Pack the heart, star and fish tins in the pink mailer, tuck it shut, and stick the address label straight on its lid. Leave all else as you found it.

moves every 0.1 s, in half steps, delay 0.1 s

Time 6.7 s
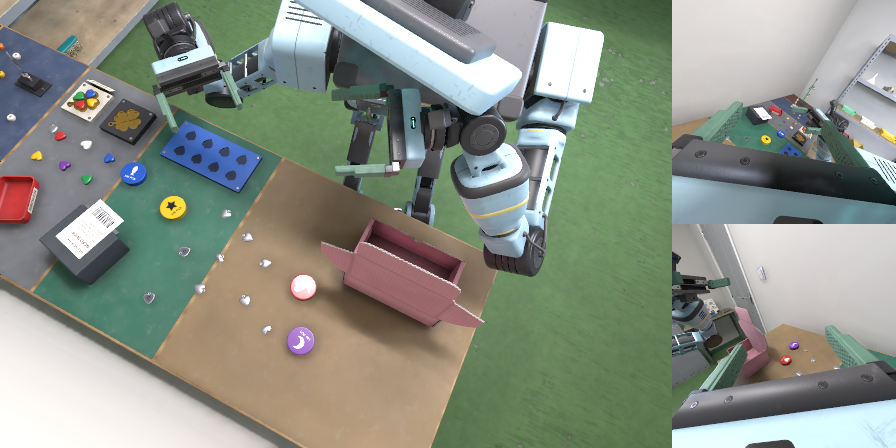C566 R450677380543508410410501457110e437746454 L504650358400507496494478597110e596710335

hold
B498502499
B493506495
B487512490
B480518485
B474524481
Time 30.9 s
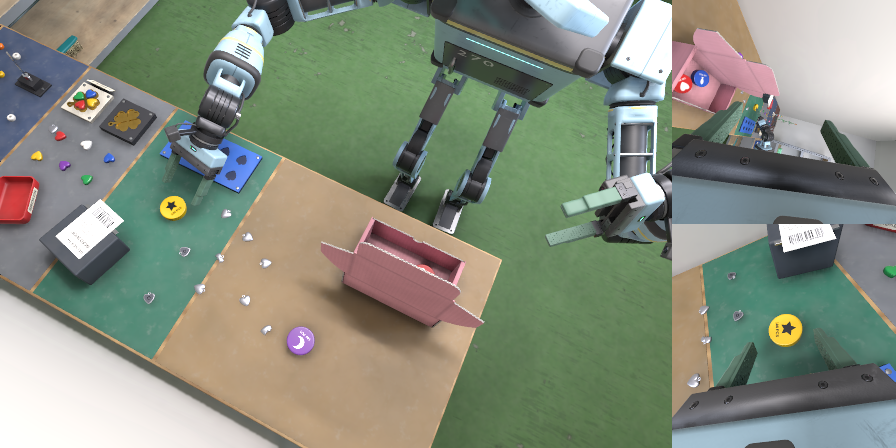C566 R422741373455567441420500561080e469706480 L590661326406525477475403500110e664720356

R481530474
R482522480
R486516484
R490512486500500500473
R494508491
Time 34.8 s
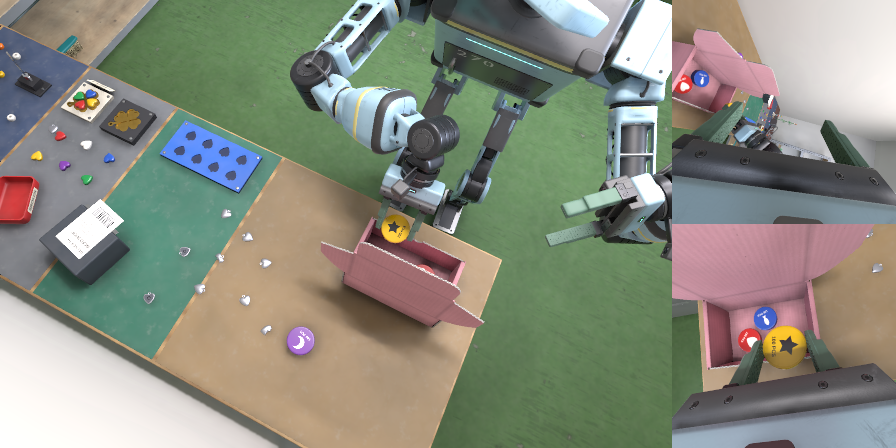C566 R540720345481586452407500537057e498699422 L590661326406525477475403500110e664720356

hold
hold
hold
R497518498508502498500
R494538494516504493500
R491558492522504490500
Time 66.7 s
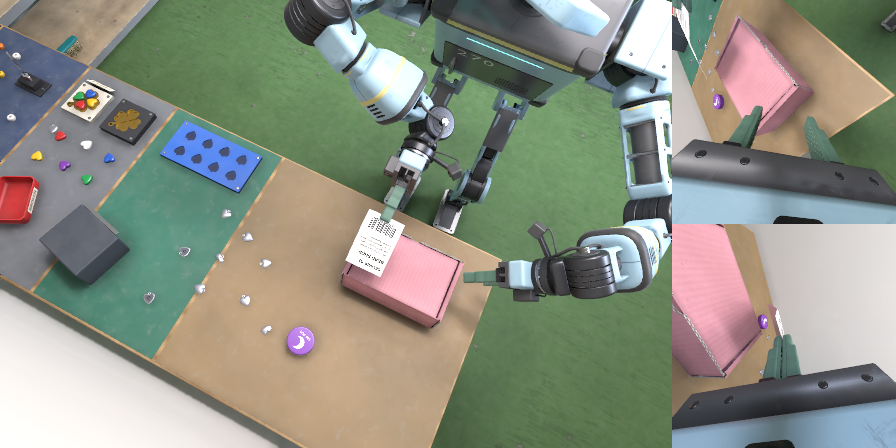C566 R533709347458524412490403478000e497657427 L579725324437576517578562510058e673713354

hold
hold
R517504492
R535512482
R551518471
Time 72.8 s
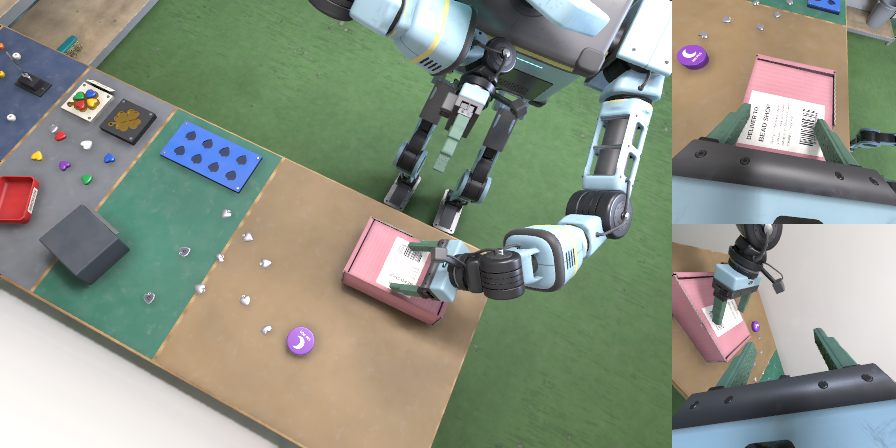C566 R555682364458524412489403478080e506643428 L543729331434570528544505590089e642711355

hold
L502486501
L509466501
L542456493
R500500500 L577466486
L599484481e580514493
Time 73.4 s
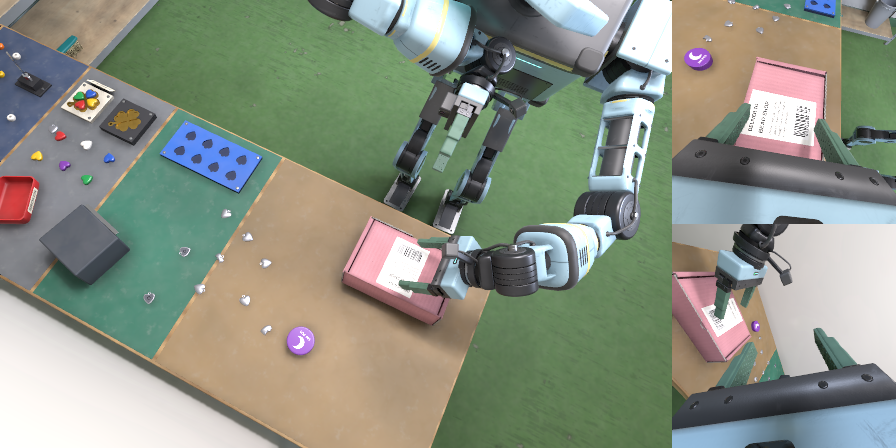C566 R555682364458524412489403478080e506643428 L549722330435571528544505590090e645709354

L606496481e583520499
L607506484
L605508483
L600512482
L595512484
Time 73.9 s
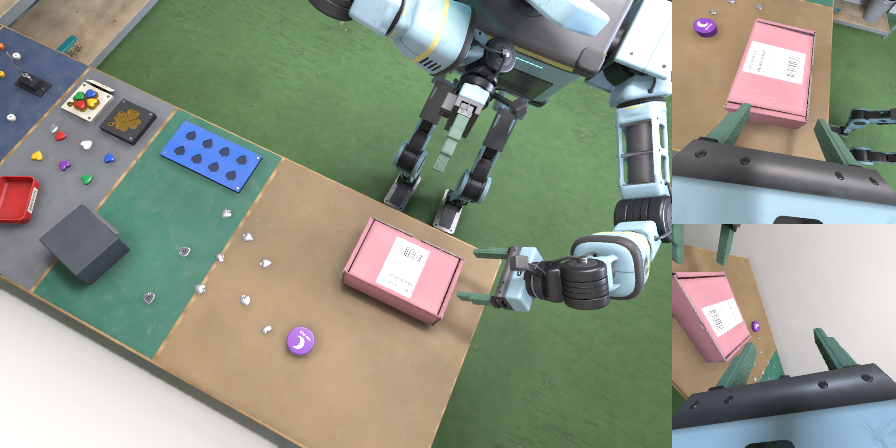C566 R555682364458524412489403478080e506643428 L578722325435570528544505590090e668713353

L573512489500500500500
L550508491
L524504496
hold
hold
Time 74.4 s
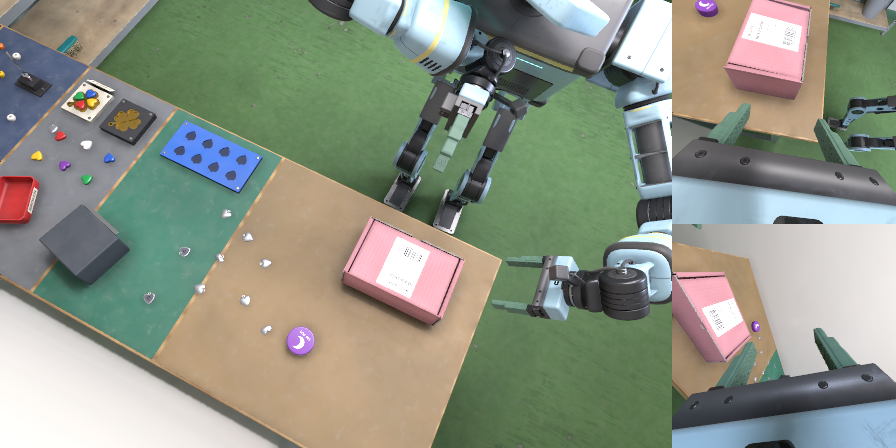C566 R555682364458524412489403478080e506643428 L592725322434570527544506590090e681714356

hold
hold
hold
hold
hold
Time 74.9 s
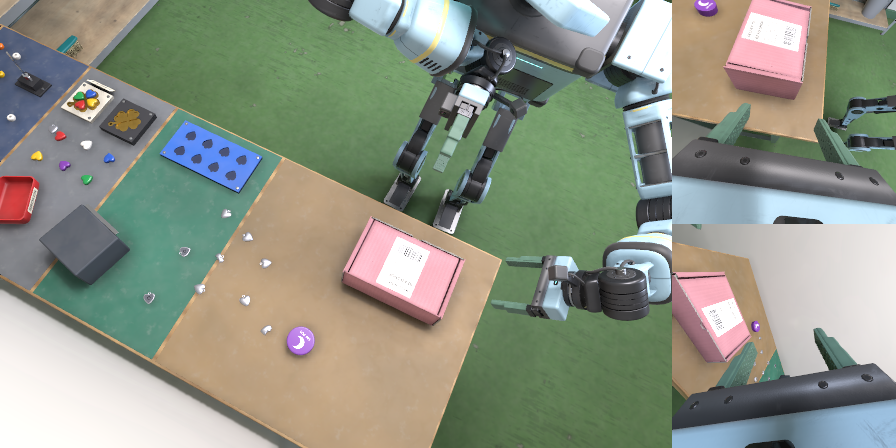C566 R555682364458524412489403478080e506643428 L592725322434570528544505590090e681714356

hold
hold
hold
hold
hold
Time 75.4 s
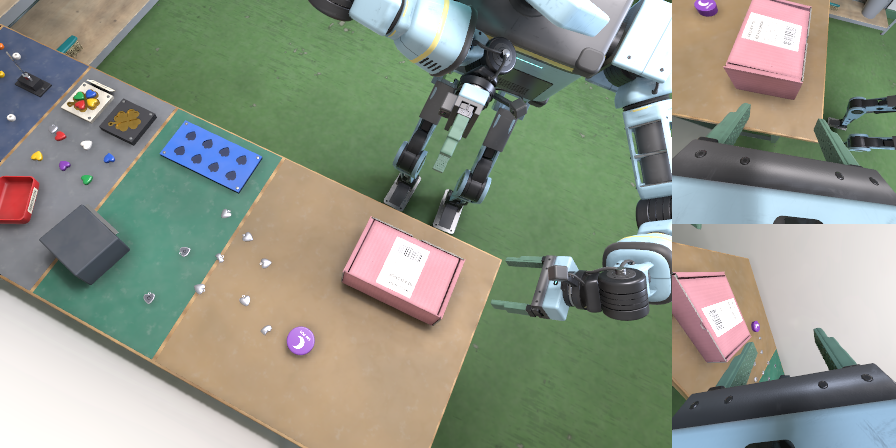C566 R555682364458524412489403478080e506643428 L592725322435570528544505590090e681714356

done
